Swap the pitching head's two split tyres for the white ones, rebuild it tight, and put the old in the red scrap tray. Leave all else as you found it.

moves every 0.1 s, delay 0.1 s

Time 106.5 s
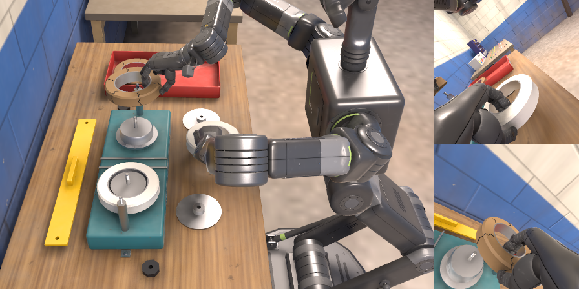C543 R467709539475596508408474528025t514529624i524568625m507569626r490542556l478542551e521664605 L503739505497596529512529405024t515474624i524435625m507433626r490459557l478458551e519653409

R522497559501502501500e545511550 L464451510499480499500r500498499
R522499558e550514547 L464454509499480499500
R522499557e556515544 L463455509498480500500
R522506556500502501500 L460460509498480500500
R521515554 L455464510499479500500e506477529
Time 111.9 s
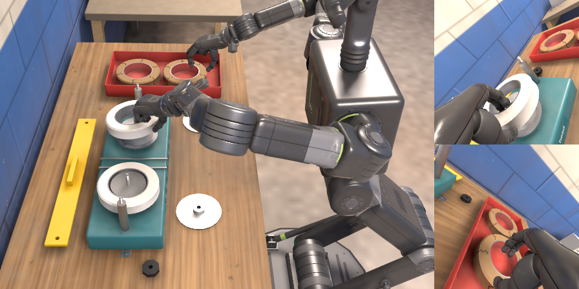C543 R495741610479598506403478512044t515517624i523576626m506576626r490541566l478539560e600687636 L461730516481597511580522445024t515474624i524435625m507434626r490457556l478458551e512655429

R502499462501480495500 L504505497e498508496
R502500462501481495500 L503506497501500502500e497511496
R502501462501481495500 L502507498502500503500
R502502462501480495500 L502508499503500503500
R503505462500480495500 L502509499503500503500
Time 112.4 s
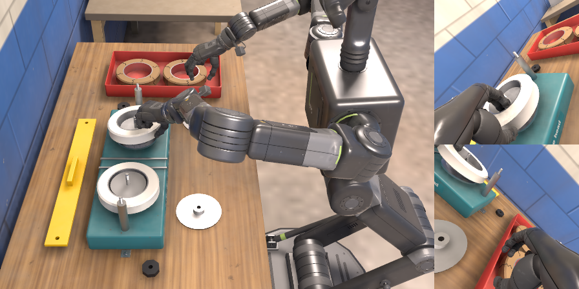C543 R495742591486599502403487480044t515517624i523576626m506576626r490541566l478539560e591686637 L462735515479597513580525445024t515474624i524435625m507434626r490457556l478458551e510660426

R503508463500480495500 L502509499502501503500
R502510463501480495500
R502510464501481495500 L501502499t503474492i498513496m499515494
R502511463501480495500 Lt501491498i499504499m500505498
R502510465501481495500 L501502499t499500500i500499500m500499500
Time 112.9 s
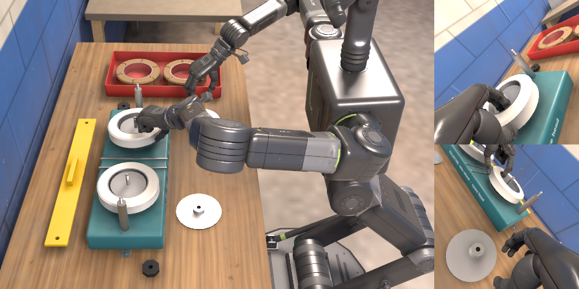C543 R497747574495600500414496448044t515517624i523576626m506576626r490541566l478539560e577685637 L462737515476596514579527445025t516475624i524435625m507434626r490457556l478458551e509664425

R501509468501483495500 Lt500501500i500499500m500498500
R501506474500487496500 Lt500501500i500498500
R501503484500492498500 L501502499500500499500t500500499i500497500m500497501
Lt500503499i500493500m500492500r500501501l500501501
L501501499t500508500i500489500m500486501r500501502l500500503
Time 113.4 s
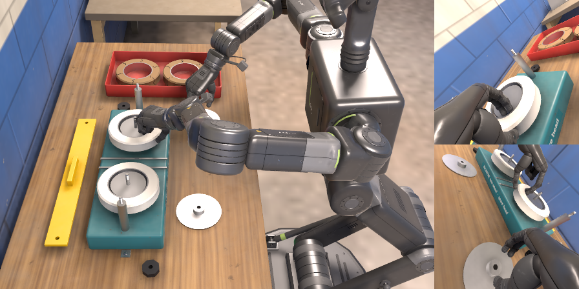C543 R497750563500600501426500433044t515517624i523576626m506576626r490541566l478539560e566686636 L462737515477596514579527445033t515479624i524430625m507431625r490457556l478458551e509664425

Lt500506500i500492500m499487500r500502506l500501504
Lr500501504l501502506
Lt500500501m500500499r500501506
Lm500503500r500501505l500500502
R501499498 L501499498t500499500m500504500r500501503l500500502
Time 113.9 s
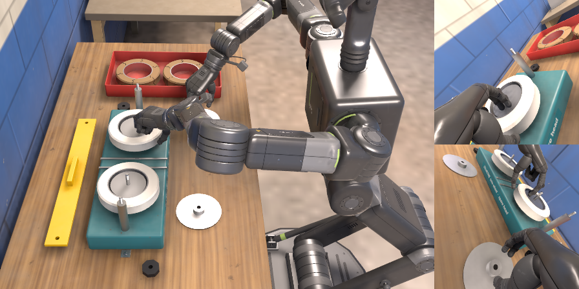C543 R497750563500600500426500433044t515517624i523576626m506576626r490541566l478539560e567686636 L462738515477596514579527445048t515484625i524422625m506420625r490460564l478460558e509664425

Lr500500502
hold
hold
L501486499t500499500i500502500m500502500
L502474498500499500500t500495500i500503500r500500499e506479502
L504465495500493499500t501488499i499506499m500505499r500500497l501500498e509471502
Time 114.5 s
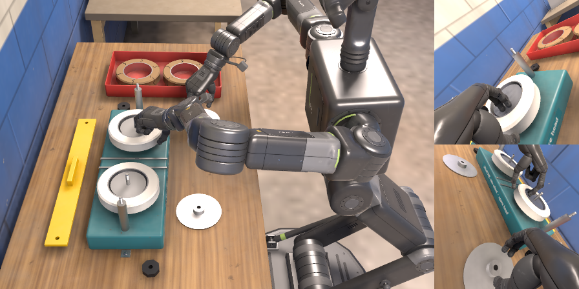C543 R497750563500600500426500433044t515517624i523576626m506576626r490541566l478539560e566686636 L462735515477596514579527445044t515483624i524424626m506424625r490460566l478461559e510661425

L508468490500487496500t499500500i499500500m501500500r499500500l501500500e510471503
L515482481500482495500t499504500i500498500m500499500r500500501e509479498
L521497472500480494500
L527510464500480494500
L528514461500480494500t500501500
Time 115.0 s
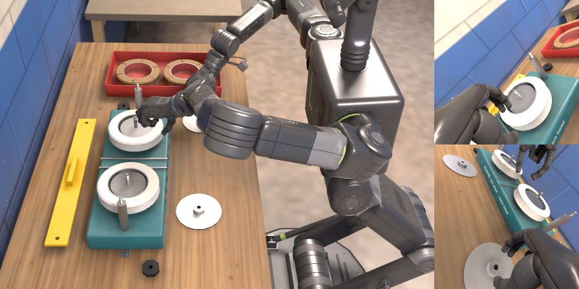C543 R497750563500600500426500433044t515517624i523576626m506576626r490541566l478539560e566687636 L468727507481598509592521466042t515482624i524424625m506424625r490460566l479461559e514652422

L529517460499480494500e504500487
L529517461499480494500e504499489
L529517461499480494500e504500489
L529518461499480494500
L528520462499480494500
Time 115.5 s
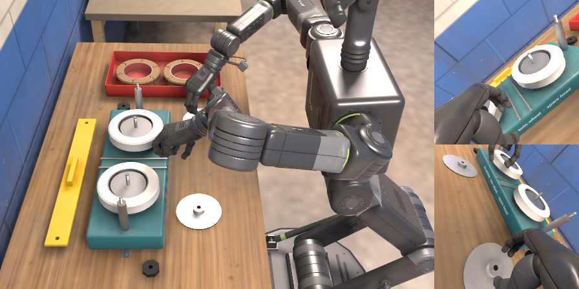C543 R497750563500600500426500433044t515517624i523576626m506576626r490541566l478539560e566686636 L482735488489599503599511499043t515482624i524424625m506424625r490460566l479461559e516654415

L527522463499480494500
L526525465500481494500e499513491
L524526468500482494500e498515493
L519522474500485495500e499513494
Re500499501 L515517480499488496500
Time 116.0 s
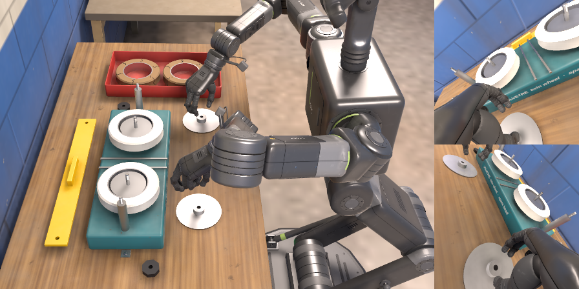C543 R497750563500600500426500433044t515517624i523576626m506576626r490541566l478539560e566686636 L495746471497600501595502530043t515482624i524424625m506424625r490460566l479461559e516660410

L508510488
L503501495
hold
R501499499
hold
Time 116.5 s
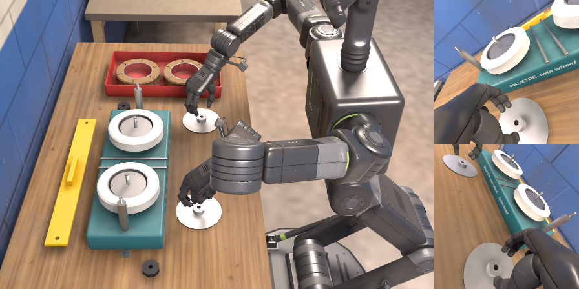C543 R497750563500600500426500433044t515517624i523576626m506576626r490541566l478539560e566686636 L498750467500600500593500537043t515482624i524424625m506424625r490460566l479461559e516661410

hold
hold
L500499500
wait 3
R500506499 L500506498500499500500
R500513499 L501513496
R500516499 L501516496e496518499
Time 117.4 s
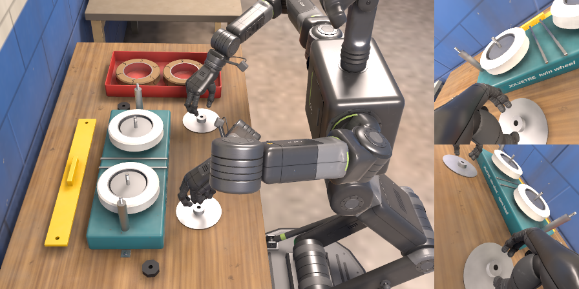C543 R497751563500600500426500433044t515517624i523576626m506576626r490541566l478539560e566686636 L497752467500600500593500538043t515482624i524424625m506424625r490460566l479461559e515663410

R500515500 L501515497e497520495
R501513500 L500513499e497520496
R501512499t500503500i500497500m500497500 L500512499t500497500i500502500m500502500e498518497
Rt500505500i500494500m500494500 L501509499t500495500i500505500m500504500
R500502499t500505500 Lm500504500
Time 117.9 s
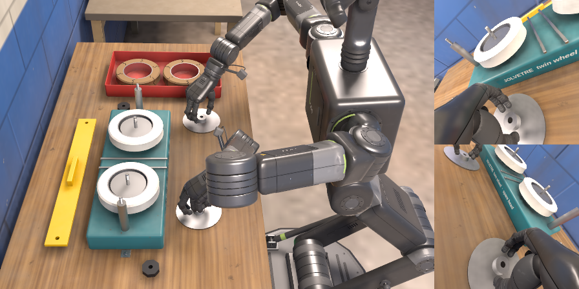C543 R497759563500600500426500433040t515519624i523574626m506574626r490541566l478539560e564687635 L498759467500600500592500538040t515481624i524425625m506425625r490460566l479461559e514671409

Rt500505500i500494500m500494500 Lt500496500i500505500m500504500
Rt500504500i500494500m500494500 Lt500497500i500505500m500504500
Rt500504500i500494500m500494500 Lt500497500i500505500m500504500
Rt500505500i500494500m500499500 Lt500496500i500505500m500504500
Rt500505499i500497499m500497499 Lt500496500i500505500m500504500
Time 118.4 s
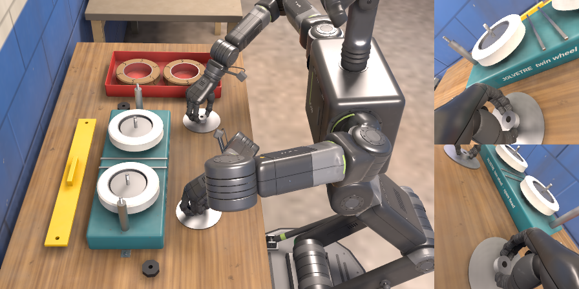C543 R497759563500600500426500433026t515524625i524566626m506566626r490541566l478539560e564687635 L498759466500600500592500538028t515476624i524433625m506432625r490460566l479461559e514672409

Rt501516495i499493497m500492496r500500498l501501498 Lt500501500i500499500m500504500
Rt502525492i498488496m500488495r500500497 Lt500495499i499503499m500502499
Rt502520494i499490497m500490496r500500497l501500497 Lt502484496i499508498m500506498r500500498l500500498
Rr500500497l501500497 Lt502478494i499511497m500508497r500500497
R501491499t502520494i498490497r500500497 L501493499m500508497r500500497l501500497
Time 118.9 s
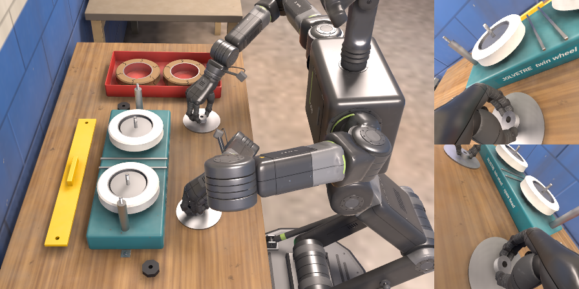C543 R497759563500600500426500433023t516526624i524565625m506565625r490540562l479539556e564687635 L498759467500600500592500538023t515473624i524435625m506435625r490460564l479461558e514672409

R501479499r500500497l500500498 L501483499i498511497m500509496r500500497
R496465495500502500500t502521494m499490496r500500497l500500498 L498469499r500500497l501500498
R490455489500505500500i498489497m499489496l500500498 L494457499r500500497l500500498
R481452482500506500500t502524492i498488496m499488495r500501497l500501498 L488451499t502477492i498512496m499510496r500500497l500500498e515466490
R474453477500507500500t502527490i498486495m500487494l500501498 L483448500t503474492i498513496m499511496l500500498e516466492
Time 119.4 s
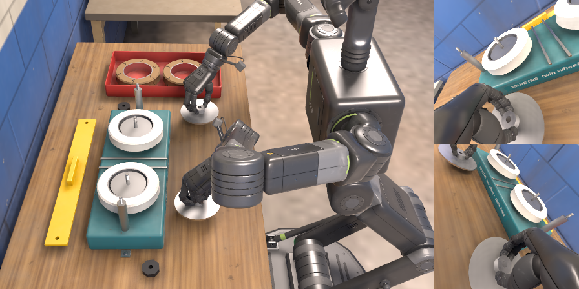C543 R493744560500600500423500437023t516527624i524565625m505564625r490541558l479540553e562685635 L495745466500600500592500538023t515473624i524435625m506435625r491460560l479460554e518662405

R468457473500508500500 L478450500t503472490i498514495m499513495r500499498l500499498e516469493
R465461470500508500500r500501499l500501499 L473453500l500499498
R463464467500508500500t502526491m500487495 L466459500r499499498
R461468466500507500500e452482471 L459467500l500499499
R460472465500507501500r499501499e454481467 L453475500
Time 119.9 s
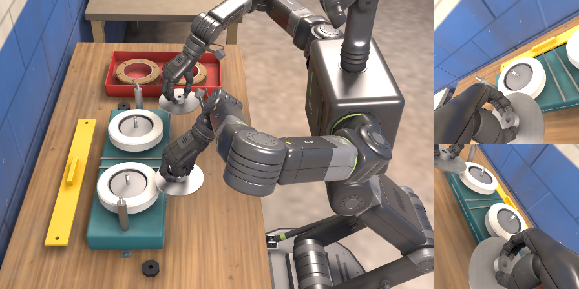C543 R476726546501600500415501447023t516527624i524564625m506565625r490542556l478541551e540678625 L481724467500600500592500538022t515472624i524436625m506435625r490459557l479459552e523652403

R458476464500507501500 L450480500r500498499l500499499
R458479463500508501500 L449483500
R458482464500508500500 L452487501e490503515
R463489468500507500500 L458493501e490503516
R470498474500506501500 L468502501
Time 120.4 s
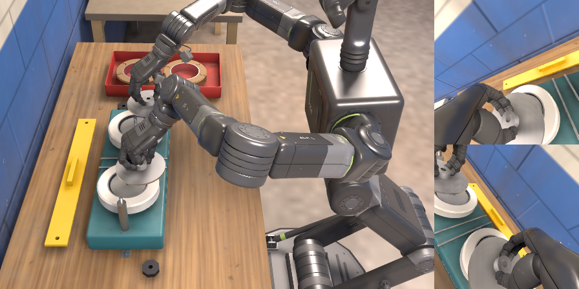C543 R455717529501600500409501458023t516527624i524564625m506565625r490542556l478541551e520672606 L456717467501600500592499538022t515472624i524436625m506435625r490457556l478458551e519652410

R482508483500505501500 L481510500
R492514492 L493514500
R499513498500502501500 L499511500
L502506500
hold
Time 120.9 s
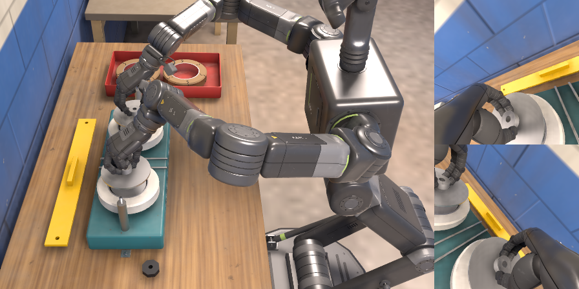C543 R450723525500600500407500463023t516527624i524564625m506565625r490542556l478541551e516674600 L451723468500600500592500538022t515472624i524436625m506435625r490457556l478458551e517656412

R501498500
hold
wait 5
R501502501 L502501501
R500505501500499500500 L502504502500501500500
R500508501 L502507502
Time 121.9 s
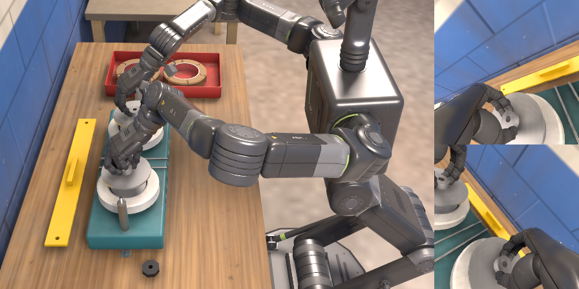C543 R450723525500600500407500463023t516527624i524564625m506565625r490542556l478541551e516675601 L451723468500600500592500538022t515472624i524436625m506435625r490457556l478458551e516656412

R501507500 L502507500
L502505500t502473490
hold
R501498500
hold
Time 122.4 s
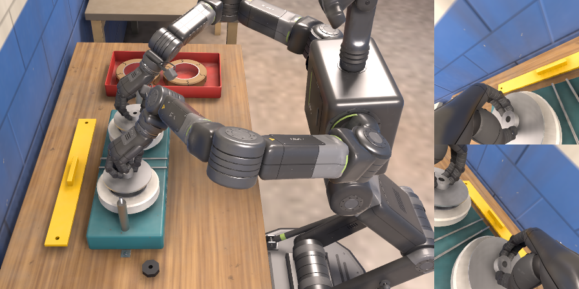C543 R450726525500600500408500462023t516527624i524564625m506565625r490542556l478541551e516676601 L452726468500600500593500537022t515472624i524436625m506435625r490457556l478458551e516658412

hold
R501505500e500500500 L501505500
R501512499e499503499 L501512500
R501516499e498506498 L501517499
R501516499t501520494i498490497m500490496e499509500 L501515500t501479494i498511497m500510496
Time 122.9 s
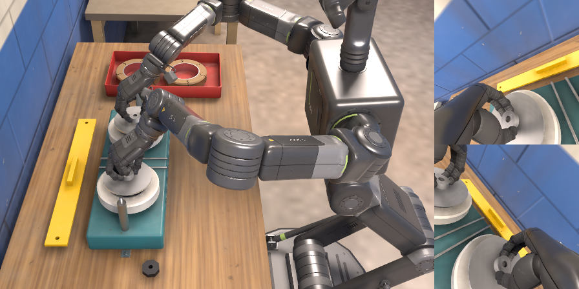C543 R450730525500600500407500462023t516527624i524564625m506565625r490542556l478541551e515677601 L451730468500600500593500537022t515472624i524436625m505435625r490457556l478458551e515660412

R501510500500501500500t500507498i499497499m500497499e500505501 L502511499t500493498i499503499m500503499
Rt500499500i500501500m500501500 L501503500t500501500i500499500m500499500
Rt500499500i500501500 Li500499500m500499500
Rt500499500i500501500m500502500 L501499500500501500500t500501500i500498500m500498500
Rt500498500i500502500m500502500 Lt500502500i500498500m500498500
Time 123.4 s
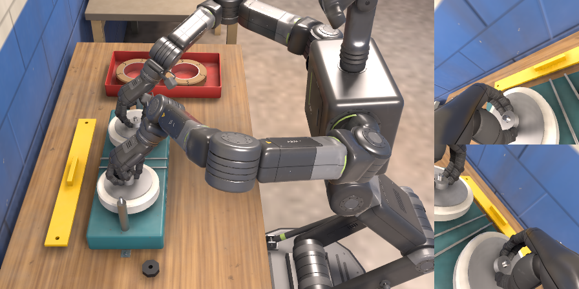C543 R450733525500600500407500463027t516524624i524567625m506567626r490542556l478541551e515678601 L452733468500600500593500537027t514475624i524433626m505432625r490457556l478458551e515661412

Rt500495500i500506500m500506500r500499501l500499501 Lt501505500i500494500m500495500r500501501l500501501
Rt500493500i500509500m500509500r501497503l501498503 L501499499t501508500i500492500m500492500r500503503
Ri500507500m500507500r500498506l501498505 Lm501494500r500502506l501502505
Rt500498500 Lt500503500r500501504l501501504
Rr500500503 Lr500500503l501502504
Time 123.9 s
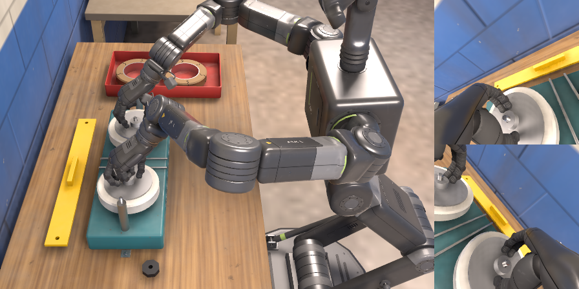C543 R450733525500600500407500463043t515518624i524576625m506576626r490540561l479539556e515678601 L452733468500600500593500537043t515482624i524425625m506424625r490460561l479460555e515661412

R501492500t500496500i500504500m500504500r500500502l500500502 L501492500t500504500i500495500m500496500r500500502l501501503
R501480500t500494500i500505500m500505500r500500502 L501480500t500505500i500494500m500494500r500500502e504490499
R499467505r500500502l500500502 L503467494r500500502l500500502e509483494
R496460515t500498500r500500502 L508460484m500498500r500500502e515479486
R491460528r500500502l501500502 L512461471r500500502l500500501
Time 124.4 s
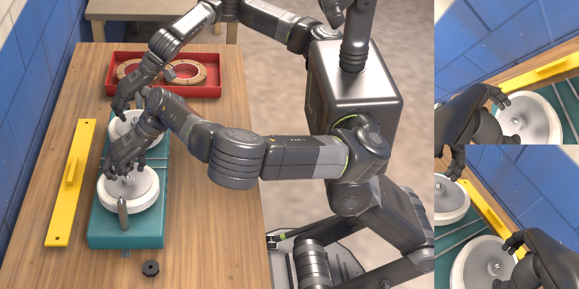C543 R449723527500600500407500463053t515512624i524581625m506581626r490540564l478539558e517674602 L453723466500600500593500537053t515487624i524419625m506419625r490460564l479461558e518656409

R487466539 L516466460l500500501
R483475548 L519476451500499500500
R482483552 L521483447e535499457
R482496552 L521495447e535505459
R483511550 L520507449e534512461
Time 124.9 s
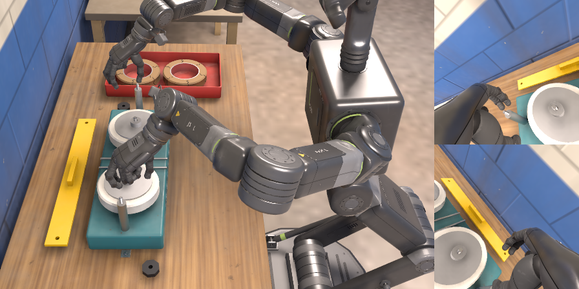C543 R441712549500600500407500463053t515512624i524581625m506581626r490540566l479539560e523673610 L461712443500600500593500537053t515487624i524419625m506419625r490460566l479461559e533653390

R485527544 L518524455e528520466
R488540534500499501500 L514539465e519523475
R491549527 L511550474e511526482
R492553524 L509555479e506526487
R492551524 L508553481e505522490
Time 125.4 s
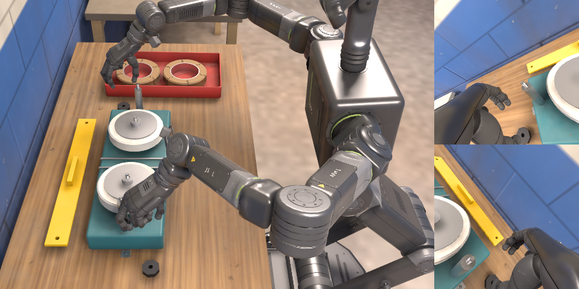C543 R435732566500600500408500462053t515512624i524581625m506581626r490540566l479539560e526682614 L467731427500600500593500537053t515487624i524419625m506419625r490460566l479461559e542664378

R493549522e500515500 L509551482e505527490
R495543519e498518498 L508544484e504529490
R496531514 L506534487
R498523509 L504523492
R499510504 L502511497
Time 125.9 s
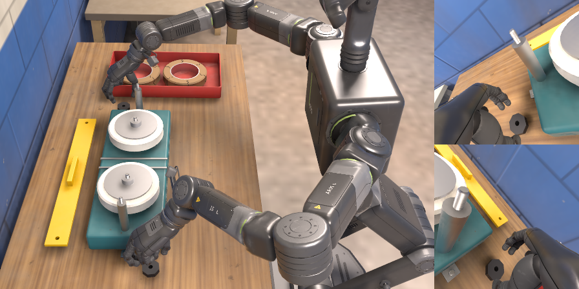C543 R432751575500600500408500462053t515512624i524581625m506581626r490540566l479539560e526690613 L470751420500600500593500537053t515487624i524419625m506419625r490460566l479461559e544675374

hold
hold
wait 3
L500498500
hold
hold
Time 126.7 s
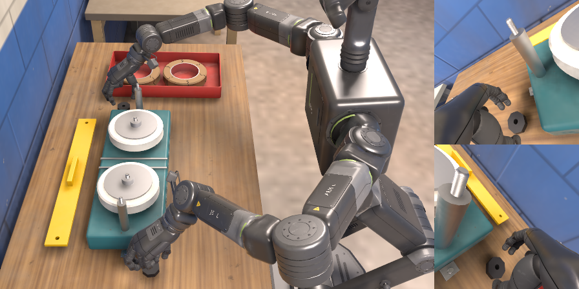C543 R432752575500600500408500462053t515512624i524581625m506581626r490540566l479539560e525690613 L470752419500600500593500537053t515487624i524419625m506419625r490460566l479461559e544675374

hold
R501506500 L501506500501499500500
R501512500 L501513500
R502516500 L501516500500499500500
R501514500 L501514500
R501513500500500500500 L501513500
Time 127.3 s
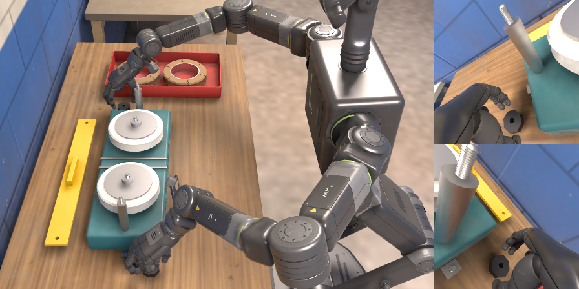C543 R432757575500600500408500462053t515512624i524581625m506581626r490540566l479539560e525693613 L470757420500600500592500538053t515487624i524419625m506419625r490460566l479461559e543678375

R501512500t500503500i500497500m500497500 L501513500t500497500i500503500m500503500
R501507500t500505500i500495500m500495500 L501508500t500495500i500505500m500505500
R501502500500501500500t500505500i500495500m500494500 Lt500495500i500505500m500505500
Rt500504500i500495500m500494500 L501499500t500496500i500505500m500505500
R501499500500500500500t500504500i500495500m500494500 Lt500496500i500505500m500505500
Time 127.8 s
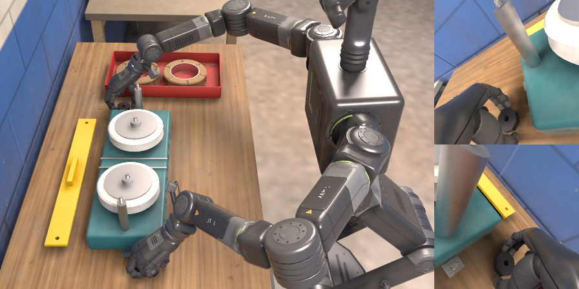C543 R432761575500600500407500463042t515518624i524575625m506574626r490540566l479539560e525695612 L470761420500600500592500539043t515482624i524424626m506424625r490460566l479461559e542680375

Rt500504500i500495500m500494500 Lt500496500i500505500m500505500
Rt499504500i500495500m500494500 Lt500496500i500506500m500505500
Rt499499500i499494500m500500499 Lt500501500i500506500m500500499
Rt500506499i499497499m500497498 Lt500490498i499504499m500504498r500500499
Rt502518496i499494498m500492497r500501498l500500498 Lt502479495i498508497m500509497r500500497l501499498
